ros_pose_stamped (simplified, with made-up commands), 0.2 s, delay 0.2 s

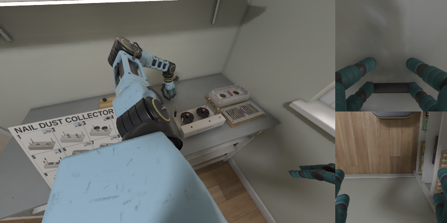R 411 -21 275, 0 0 -100, 0 100 0, 112, tips 19 -66 131, 19 66 131, -19 66 131, -19 -66 131. L 274 672 34, 2 1 -100, 38 -92 0, 36, tips 18 26 131, 19 -26 131, -19 -29 132, -19 29 132. Base. Head 72 49. Camera 77 78 577, 20 63 -75, 95 -30 0
right_pose: {position: {x: 0.4112, y: -0.0208, z: 0.2748}, orientation: {x: 0.000, y: -1.000, z: 0.001, w: 0.001}}
right_gripper: {position: 0.1117}
right_thumb: {thumb_x: 0.0186, thumb_y: -0.0658, thumb_z: 0.1312}
right_index: {index_x: 0.0186, index_y: 0.0657, index_z: 0.1312}
right_middle: {middle_x: -0.0186, middle_y: 0.0657, middle_z: 0.1312}
right_ring: {ring_x: -0.0186, ring_y: -0.0657, ring_z: 0.1312}
left_pose: {position: {x: 0.2737, y: 0.6725, z: 0.0345}, orientation: {x: -0.980, y: -0.196, z: -0.013, w: 0.003}}
left_gripper: {position: 0.0355}
left_thumb: {thumb_x: 0.0184, thumb_y: 0.0259, thumb_z: 0.1307}
left_index: {index_x: 0.0186, index_y: -0.0258, index_z: 0.1310}
left_middle: {middle_x: -0.0186, middle_y: -0.0294, middle_z: 0.1317}
left_ring: {ring_x: -0.0186, ring_y: 0.0292, ring_z: 0.1317}
base: {forward: 0.0000, left: 0.0000, turn_left: 0.000}
head: {pan: 1.262, tilt: 0.851}

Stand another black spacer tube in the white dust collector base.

right_pose: {position: {x: 0.4106, y: -0.0213, z: 0.2749}, orientation: {x: 0.000, y: -1.000, z: 0.001, w: 0.002}}
left_pose: {position: {x: 0.2752, y: 0.6727, z: 0.0341}, orientation: {x: -0.980, y: -0.199, z: -0.018, w: 0.004}}
left_gripper: {position: 0.0352}
left_thumb: {thumb_x: 0.0184, thumb_y: 0.0261, thumb_z: 0.1307}
left_index: {index_x: 0.0186, index_y: -0.0257, index_z: 0.1311}
left_middle: {middle_x: -0.0186, middle_y: -0.0112, middle_z: 0.1267}
left_ring: {ring_x: -0.0186, ring_y: 0.0111, ring_z: 0.1267}
base: {forward: 0.0001, left: 0.0000, turn_left: -0.001}
